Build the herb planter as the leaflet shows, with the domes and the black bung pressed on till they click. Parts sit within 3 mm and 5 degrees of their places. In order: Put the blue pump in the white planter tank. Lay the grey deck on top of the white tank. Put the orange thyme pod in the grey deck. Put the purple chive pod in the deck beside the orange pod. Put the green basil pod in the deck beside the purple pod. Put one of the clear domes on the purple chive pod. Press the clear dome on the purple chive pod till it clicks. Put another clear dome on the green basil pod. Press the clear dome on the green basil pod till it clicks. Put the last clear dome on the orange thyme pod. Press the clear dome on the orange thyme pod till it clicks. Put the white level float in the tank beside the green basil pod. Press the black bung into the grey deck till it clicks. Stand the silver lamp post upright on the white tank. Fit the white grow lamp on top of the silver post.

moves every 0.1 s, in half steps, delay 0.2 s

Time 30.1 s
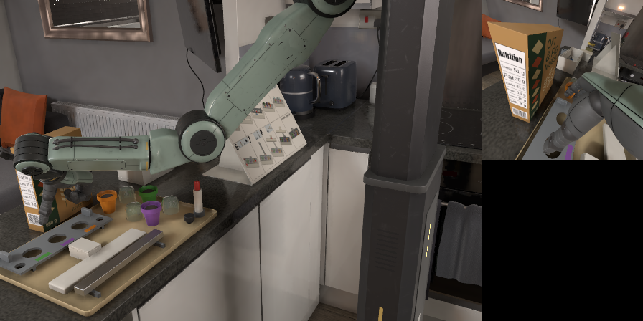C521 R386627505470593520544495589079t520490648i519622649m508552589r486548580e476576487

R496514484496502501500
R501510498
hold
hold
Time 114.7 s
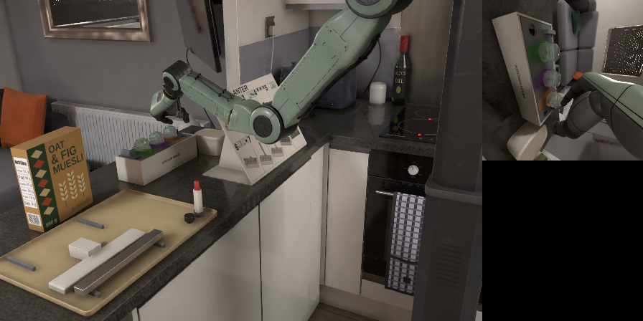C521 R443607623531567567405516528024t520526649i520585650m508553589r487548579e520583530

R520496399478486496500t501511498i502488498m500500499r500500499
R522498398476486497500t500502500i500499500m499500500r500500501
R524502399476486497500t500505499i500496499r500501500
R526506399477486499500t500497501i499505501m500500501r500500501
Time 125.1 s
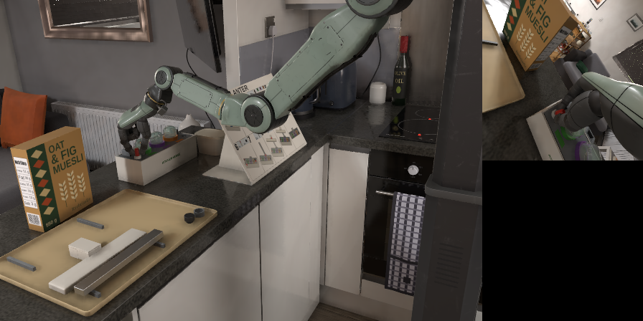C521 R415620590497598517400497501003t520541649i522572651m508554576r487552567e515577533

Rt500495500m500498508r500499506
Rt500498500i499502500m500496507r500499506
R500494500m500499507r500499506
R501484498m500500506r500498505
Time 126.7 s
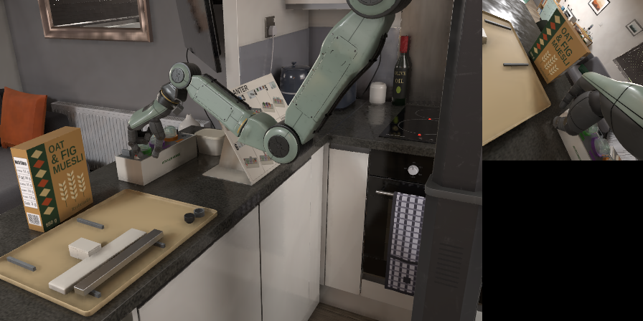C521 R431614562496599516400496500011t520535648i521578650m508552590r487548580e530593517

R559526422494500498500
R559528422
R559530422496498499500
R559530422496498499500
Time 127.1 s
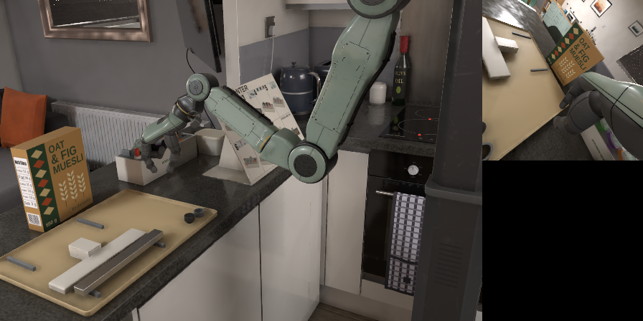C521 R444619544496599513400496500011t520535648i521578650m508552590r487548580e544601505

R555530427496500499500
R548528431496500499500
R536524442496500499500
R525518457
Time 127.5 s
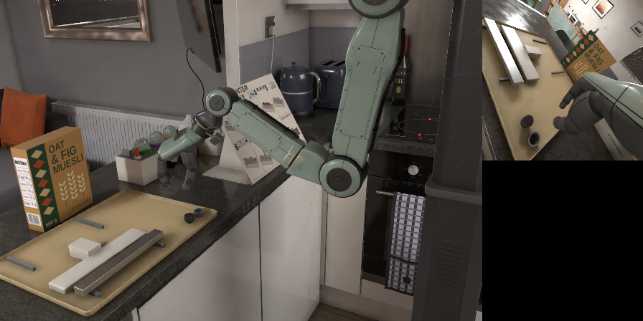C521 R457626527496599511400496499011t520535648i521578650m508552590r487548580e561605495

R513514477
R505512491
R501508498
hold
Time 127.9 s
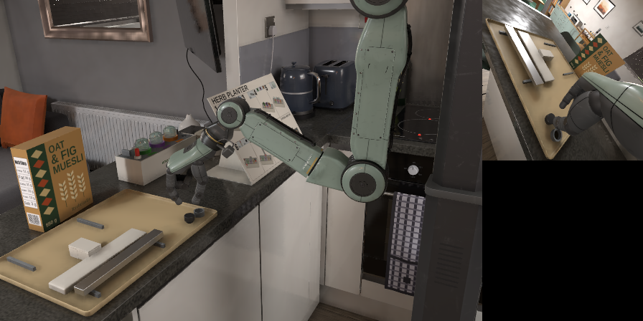C521 R462629517496599509400496499011t520535648i521578650m508552590r487548580e570606491

hold
hold
R501508504498500499500t499496500i499504500
R500520506496498499500t500492500i499507500
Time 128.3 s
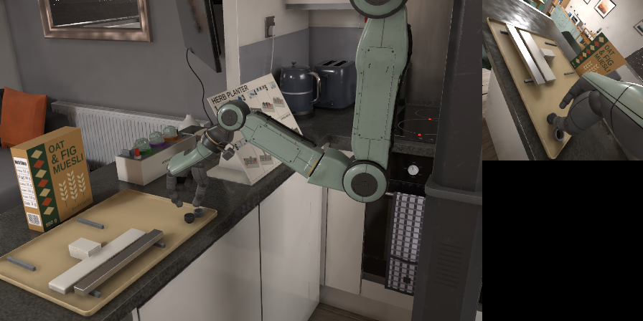C521 R463631517497600509400497499011t520535648i521578650m508552590r487548580e570606491

R500534508496498499500t500490500i499509500
R500542508
R501534504
R502522501
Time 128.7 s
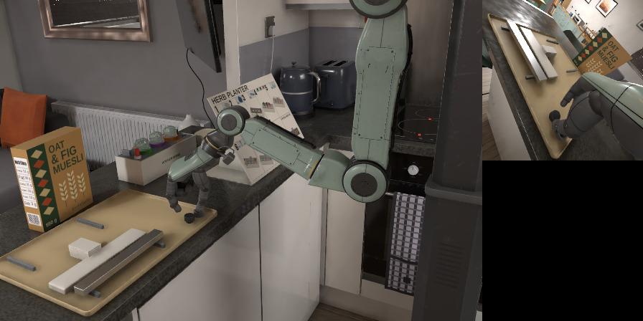C521 R463635518497600507400497498021t519528649i520584650m508552590r487548580e571606491

R501512498
hold
hold
hold
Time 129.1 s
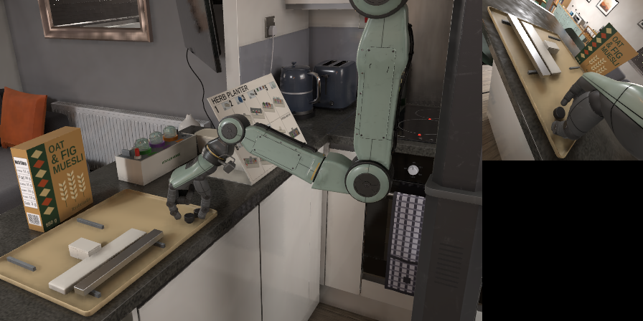C521 R463641518497600507400498498026t519525648i520587650m508552590r487548580e572606490

Rt500504500i500496500
Rt500506500i500495500
Ri500495500
Rt500504500i501495500
Rt500503500i501495500
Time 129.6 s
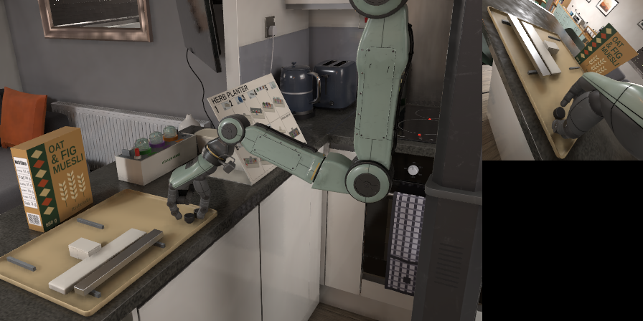C521 R463641518497600507400497498020t520529649i520584650m508552590r487548580e572606490

Rt500503500i501495500
Rt500504500i500495500
Rt500504500i500495500
Rt500504500i500495500
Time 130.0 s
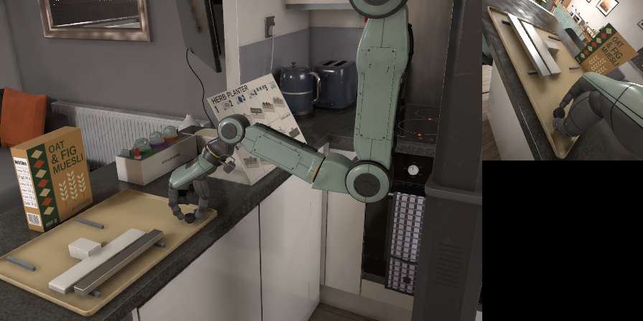C521 R463641518497600507400497498014t520533649i521578650m508552590r487548580e572606490

Rt501516496i503483495m500500498r500500498
Rt503533487i506467485m500499496r500500496
Rt506547477i509456475
Rm500500496r500500496
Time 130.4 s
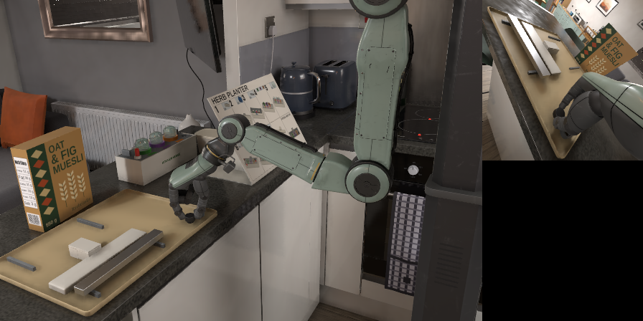C521 R463641518497600507400497498010t519535649i521575650m508552589r487548579e572606490

Rt508547477i507456475m500500496r500500497
R500494500t510546477m500500496r500500497
R500484500m500500496r500500497
R498476506498504499500
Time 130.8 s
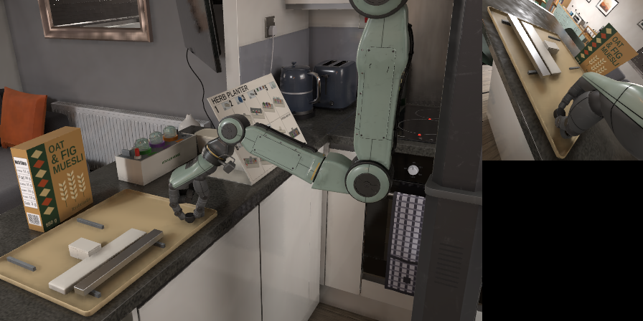C521 R463641518497600507400498498007t516537648i522574650m508552583r487548574e572606490

R497472516498512499500t511545478i509454474m500500496r500501497
R494468534500520500500
R487460557501528498500
R480456575501532498500i509454475m500501498r500501498
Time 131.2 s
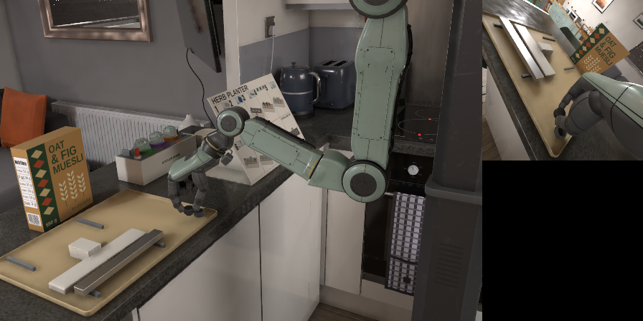C521 R462635521498600506400497505007t517537648i521575650m508552579r487549570e570606491

R475456584500534500500
R474458588502536501500
R474460588502536499500m500502499r499502499
R475460591502534499500
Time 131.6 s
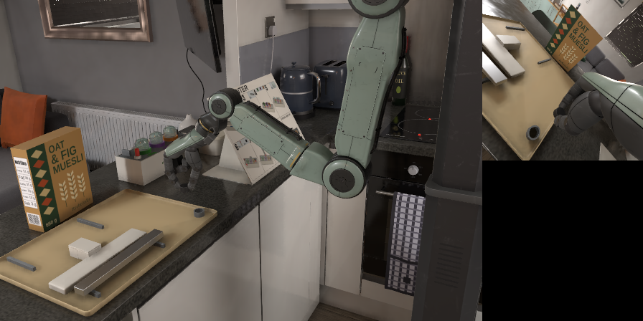C521 R458626538500600506404498529008t518537648i521575650m508553576r487550568e561605496

R475462591502534499500
R477466591500536500500
R477468591502536501500
R479468592502534499500
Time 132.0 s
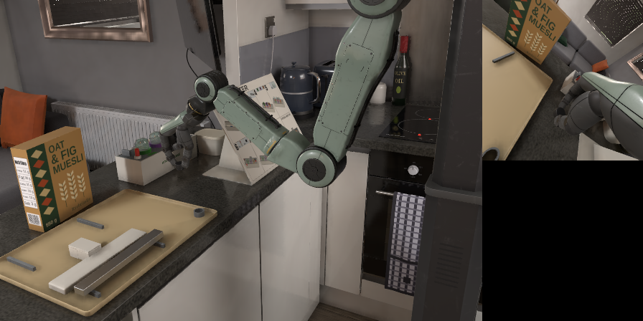C521 R452617558502600506416498554008t518537648i521575650m508554575r486552567e547602504

R481470592502534499500
R482472595502534501500
R484474595502534501500
R486476596502534499500
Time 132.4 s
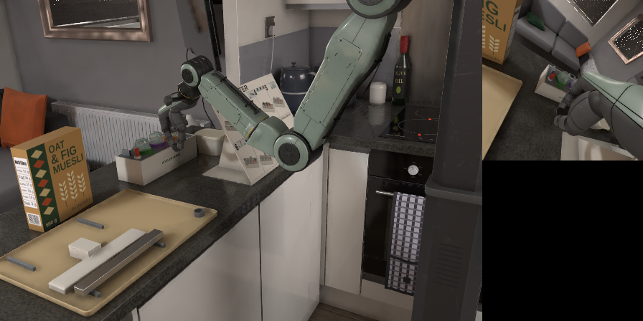C521 R449611576504600506431499572008t518537648i521575650m508554575r486552567e534596514

R488478597502534499500t510545478i509454475
R489482599502534501500
R491484600502534501500
R495488601502532501500
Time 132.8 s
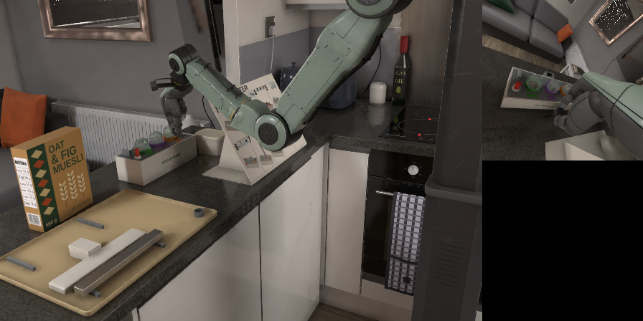C521 R445605601506600504456499590009t519537648i521575650m508554575r486552567e523587526

R497494601504532501500
R499502594504530499500
R500510584502526499500
R503516574502524501500
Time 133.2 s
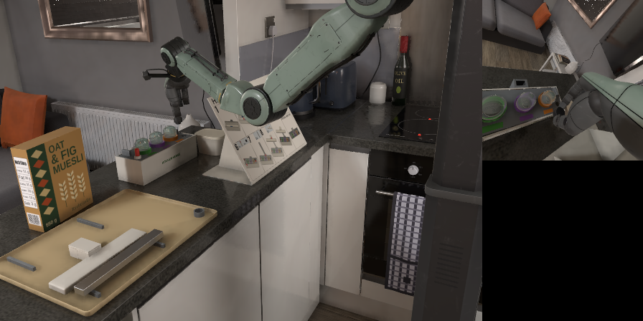C521 R444603624507600503480499598009t521537648i521575650m509554575r486552567e514574538

R503528559502520501500
R503542547502518501500
R503546532502514501500
R502544513502508501500
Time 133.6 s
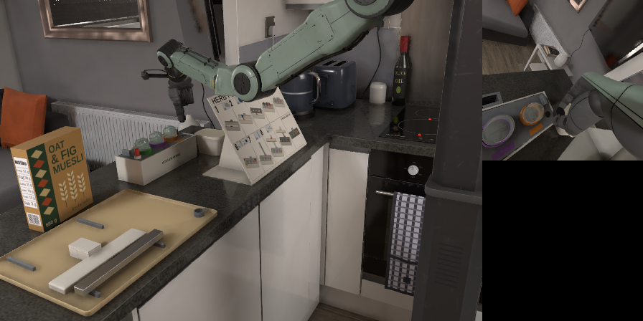C521 R445608639508600501498499600009t521537648i521575650m509554575r486552567e509560548

R500538500502504501500
R499524498502502501500
R498510499
hold
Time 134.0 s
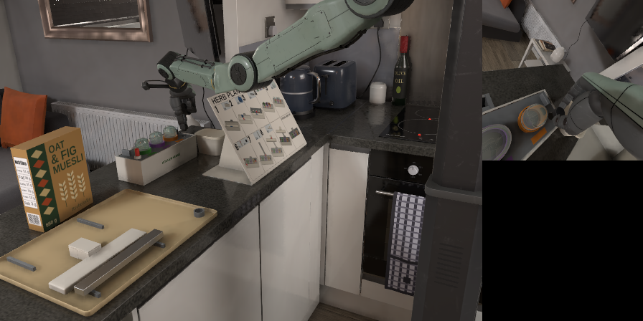C521 R446616642508600502504498600009t521537648i521575650m509554575r486552567e507555551

R500502500
hold
hold
R499508498502500501500
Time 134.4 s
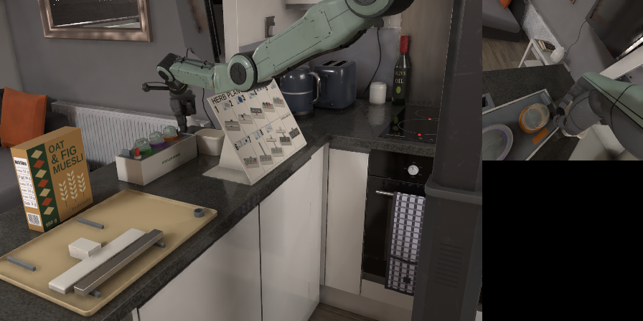C521 R446617642508600502504498600009t521537648i521575650m509554575r486552567e507554551

R497516497504500499500
R496516499
R498514499502500501500
R500516500
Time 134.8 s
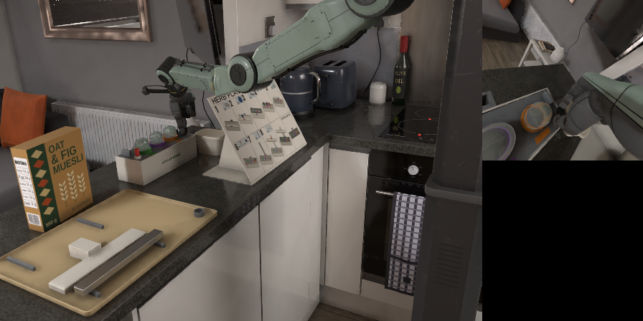C521 R445620642508600504504496600009t521537648i521575650m509554575r486552567e507555551

R500518500
R501520498
R501526498
R500534500
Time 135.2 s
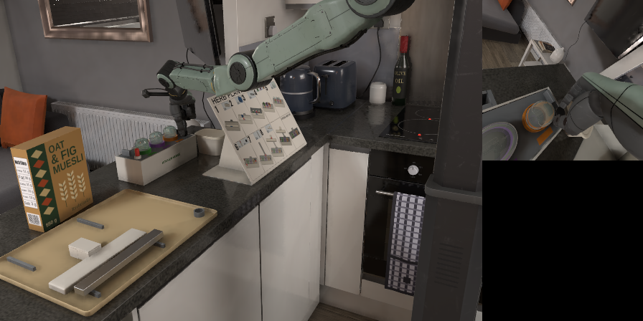C521 R445621642508600505504495600009t521537648i521575650m509554575r486552567e506554551

R501536498
R502538499t506545478
R502542499
hold
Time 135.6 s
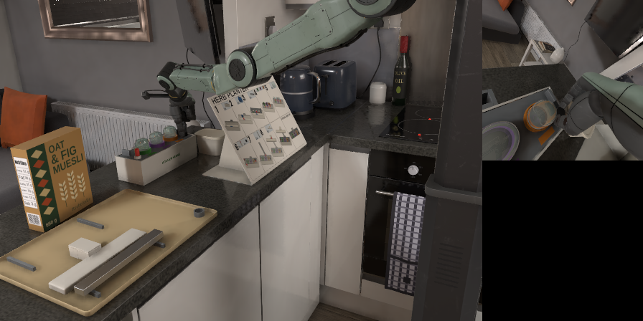C521 R445623642507600505504495600009t520538648i521575650m509554575r486552567e505552552

R502540499
R502530499
R502518499
R502508499
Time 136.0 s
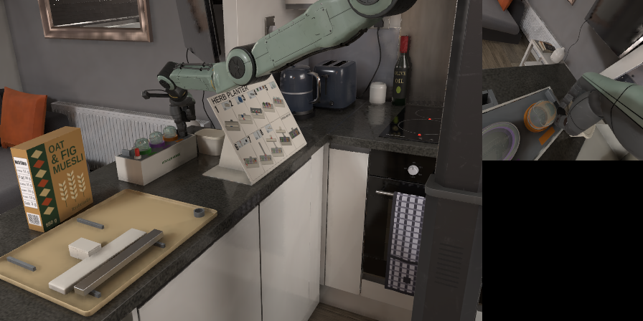C521 R445623642507600504504495600008t520538648i521576650m509554576r486552567e505551552

R502498499
R502494499
R501492498
hold
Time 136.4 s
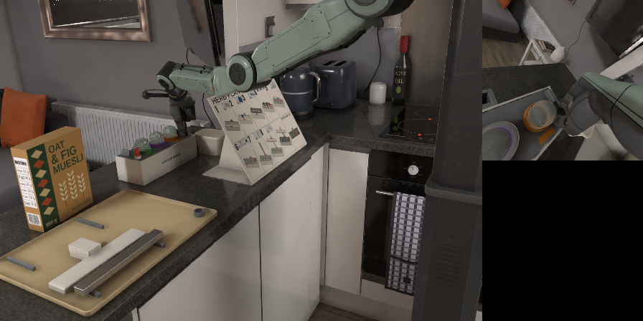C521 R445623642508600504504496600008t520538648i521576650m509554576r486552567e506554551

R500496500
hold
hold
hold
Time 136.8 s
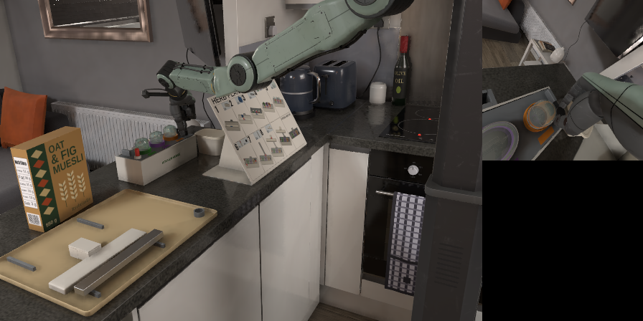C521 R445622642508600504504495600008t520538648i521576650m509554576r486552567e506555551

hold
hold
R500498500
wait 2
R500502500
R500504500
hold
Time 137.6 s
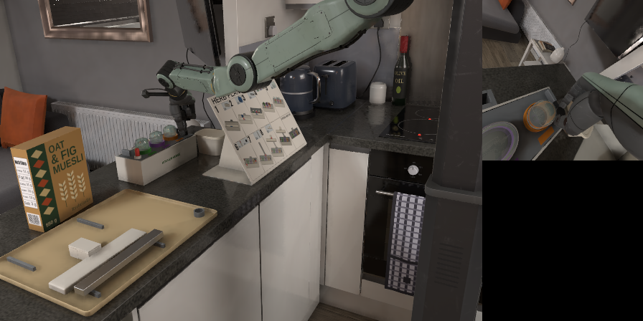C521 R445622642508600504504495600008t520538648i521576650m509554576r486552567e506555551

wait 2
Rt502524492i504474491
Rt500499500i500499500
Ri500501500
hold
Rt500501499i500500499
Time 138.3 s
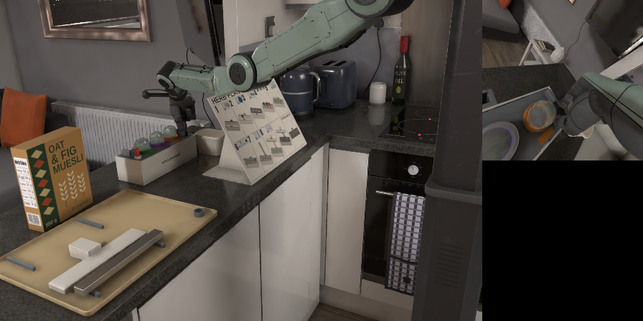C521 R445622642508600504504495600010t520536648i521576650m509554575r486552567e506554551

Rt500500499i500500499
Rt500496500i499504500m500500501r500500501
Rt500495500i499505500m500499506r500498505
R501494498t500496501m500499507r500499506
R501484498t500499501i500501500m499500507r500499506
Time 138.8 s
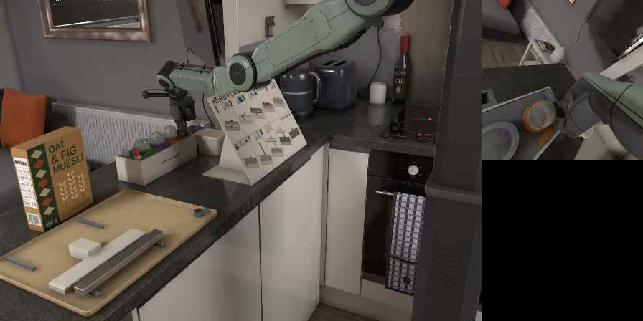C521 R445622642508600504504495600015t520533648i520580650m509554576r486552568e506554551

R499466498i500498500m499500503r501499506
R497448497i500498500m500500503r501498505
R496446484496496499500m500500503r500498504
R501458463492490498500
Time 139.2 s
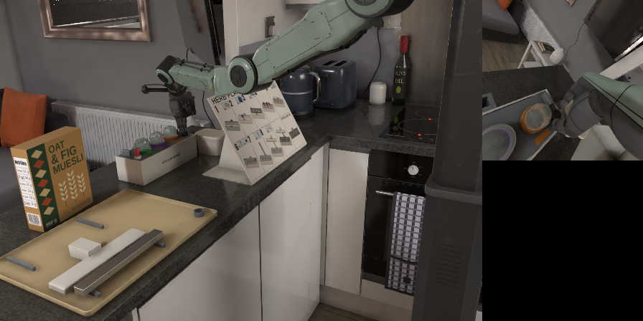C521 R445616642508600504504495600018t520531649i520582650m508553584r486550576e507556550

R502470444490484499500m500500503
R501480427487482500500r500500501
R501488413485482500500m500500502
R502494404485482500500m500500502
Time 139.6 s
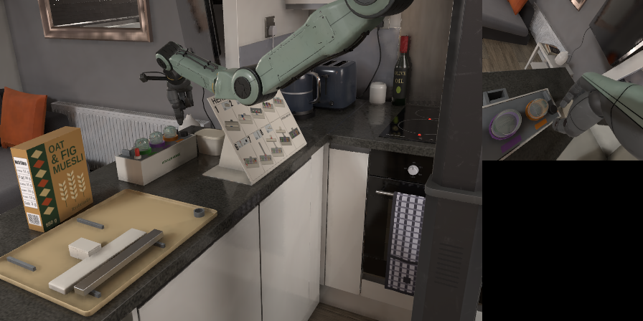C521 R445608632508600500495501600018t520531649i520582650m508553587r486548579e509562547

R499498398485480502500
R498502395484480506500
R496506396486480506500
R496508396485480508500
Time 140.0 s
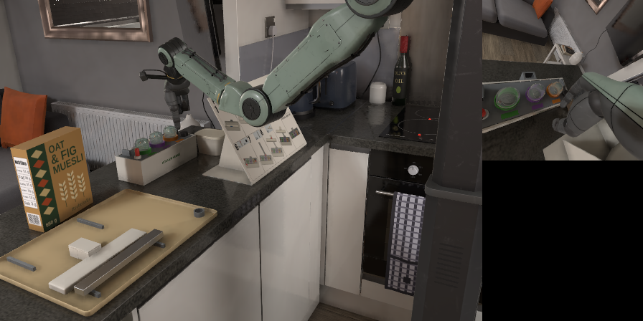C521 R445606610507599491480510598017t520531649i520582650m508553589r486548580e514574537

R494510396484480510500
R493514398486480511500
R494516396486480511500
R493516398488480511500
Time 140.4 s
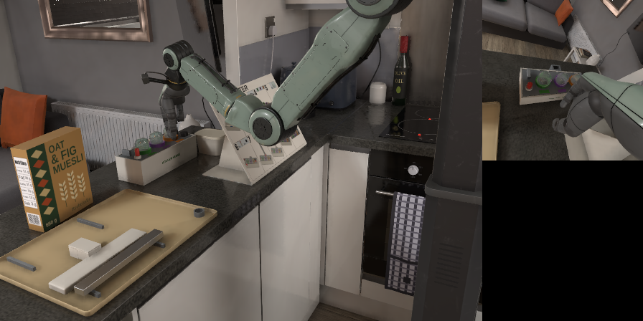C521 R443608587502598482465517592017t520531649i520581650m508553589r486548580e519584528

R491516397488480513500
R491518397490480514500
R491518397490480514500
R489520397490482514500
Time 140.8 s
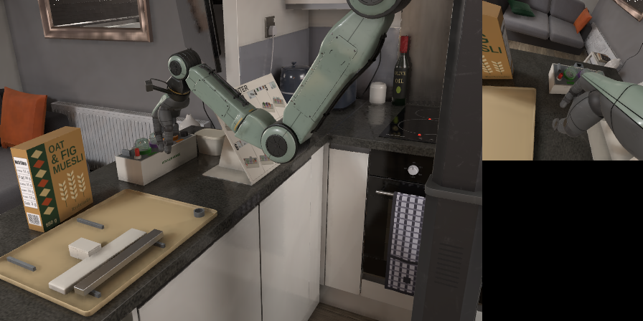C521 R441611563496597475449520584017t520531649i520581650m508553589r486548580e527591518

R491522399492482514500
R491522399491482516500
R491522397491482516500
R493522398493484515500
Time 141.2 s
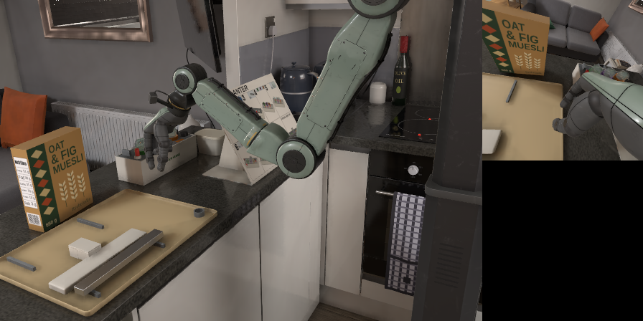C521 R439615540490594468435518574017t520531649i520581650m508553589r486548580e535598508

R493524398495484515500
R493524398495484515500
R494524400493484515500
R496526401494484513500
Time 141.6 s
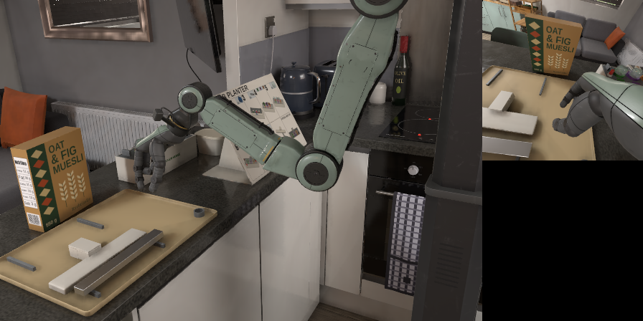C521 R437620517484592463425513565017t520531649i520581650m508553589r486548580e545602499

R496526401496486513500
R498524401496486513500
R500524408496488513500
R503522428497490511500
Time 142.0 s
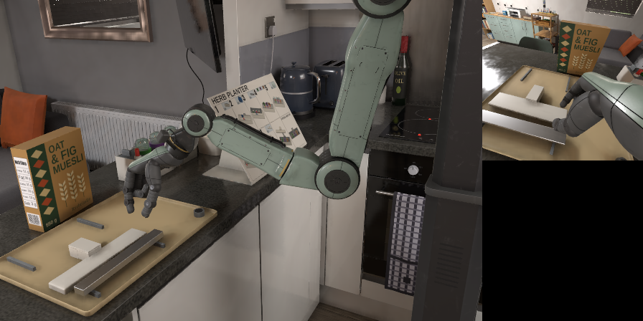C521 R436625494479589458417506555017t520531649i520581650m508553589r486548580e554604493

R504516451497490510500
R501514475498494506500
R500512494
R500508500
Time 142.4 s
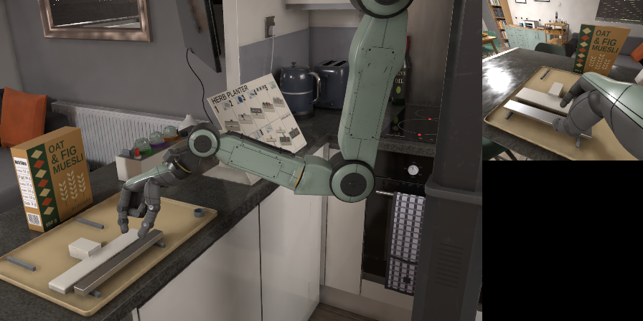C521 R436629479476586455412500548017t520531649i520581650m508553589r486548580e561605491

hold
hold
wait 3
R499502502
hold
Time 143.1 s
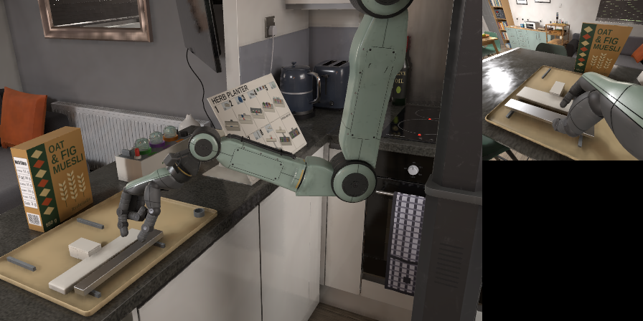C521 R436631479476586455412500548017t520531649i520581650m508553589r486548580e562605491

hold
R500510500t500499500i500501500
R501520498t500497500i500503500
R501532498
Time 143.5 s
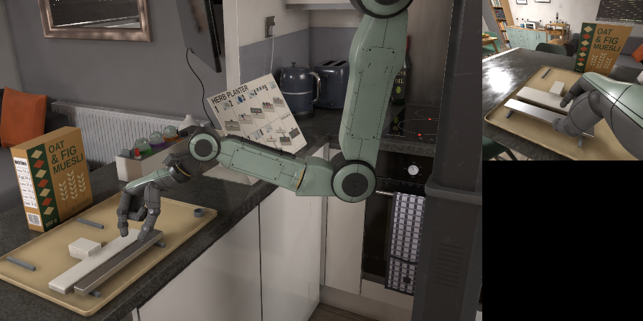C521 R436631479475586455412500548017t520531649i520581650m508553589r486548580e562605491

R500540500502500501500
R502536501m500499500
R500522500
R500510500
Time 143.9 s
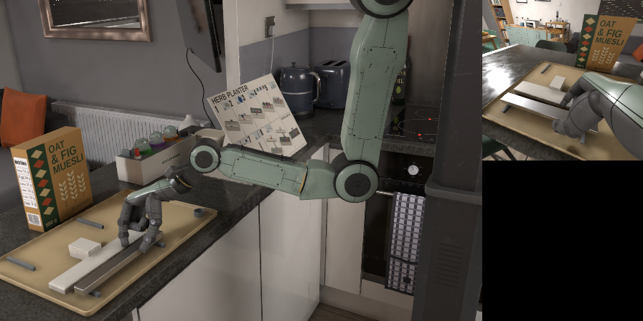C521 R436639479476586456412500548022t519528649i520584650m508553589r486548580e563606491

hold
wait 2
Rt500504500i500497500
Rt500506500i500495500
hold
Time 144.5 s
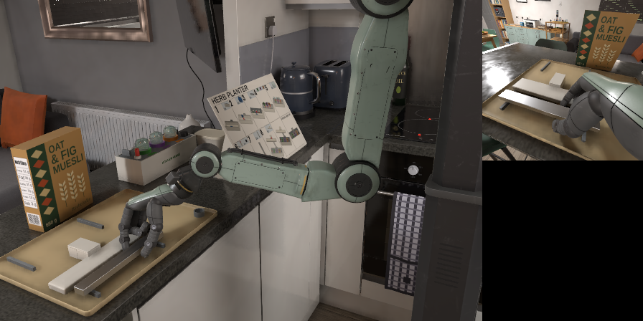C521 R436641479476586456412500548021t519528649i520584650m508552589r486548580e564606491

Rt500505500i500495500
Rt500504500i501495500
Rt500500499i500499500
Rt500509497i501491497m500500499r500500498
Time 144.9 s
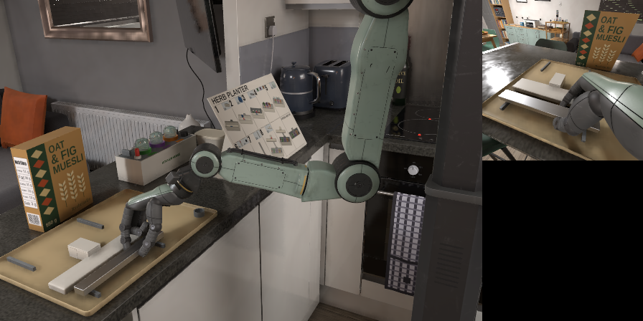C521 R436641479476586456412500548014t520533649i520580650m508552589r486548580e564606491

Rt502519494i503481494m500500496r500500496
Rt502526492i504476491
Rt503525492m500500496r500500496
Ri504476492m500500496r500500497
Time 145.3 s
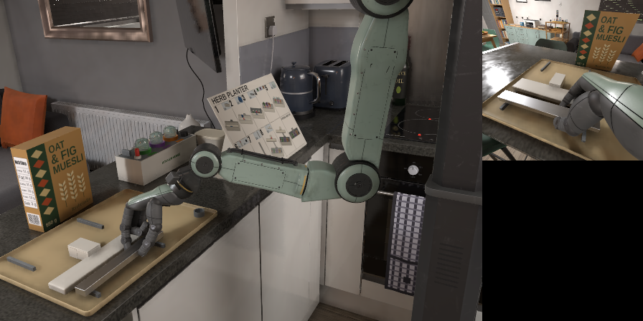C521 R436641479476586456412500548011t519535648i521577650m508552588r486548578e564606491

Rm500500496r500500497
R500494500m500500496r500501497
R500482500
R499472504502496501500m500500496r500501497
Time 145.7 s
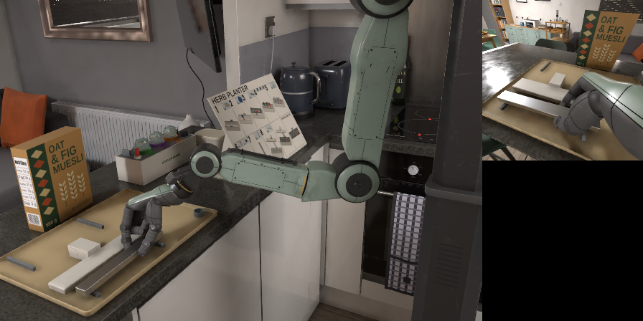C521 R436641479476586456412500548010t519536648i521577650m508552582r486548573e564606491

R499464510505492506500
R499454525511488512500m500501497r500501497
R500446548517484513500
R497442566520482516500
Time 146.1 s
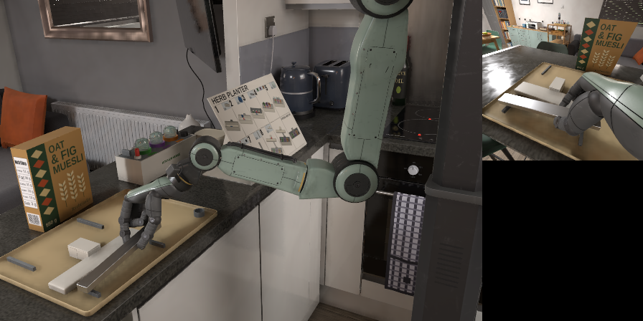C521 R436635480475587457411497545010t519536648i521577650m508552578r486549570e563606491

R494442575521480519500m500501499r500502499
R494442582524480518500
R492442583524482518500
R492446581525482516500
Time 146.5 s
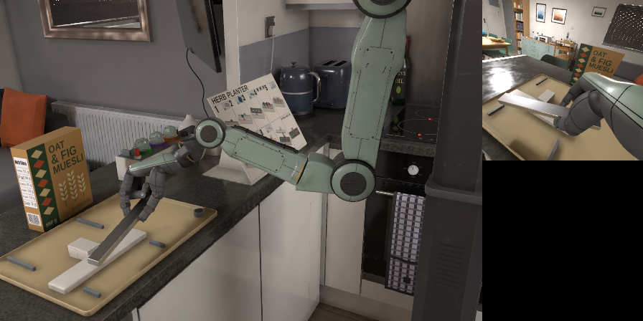C521 R435623494469589466407480531010t519536648i521577650m508554576r486551568e562606492

R492446583526484516500
R489448584528484517500
R489448584529484515500
R489450584528484512500
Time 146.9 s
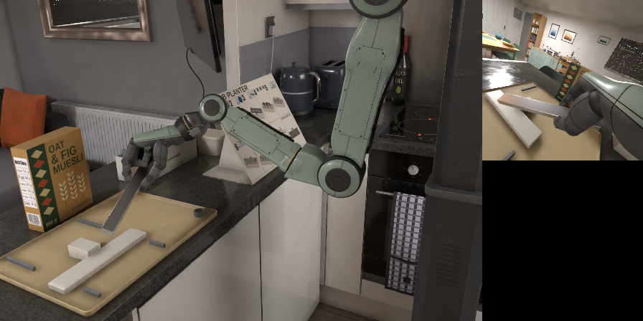C521 R433611513462590479408464512011t519536648i521577650m508554576r486552567e557605497

R489452584528484512500
R487454586530486513500
R487454586530486513500
R487454586530486511500
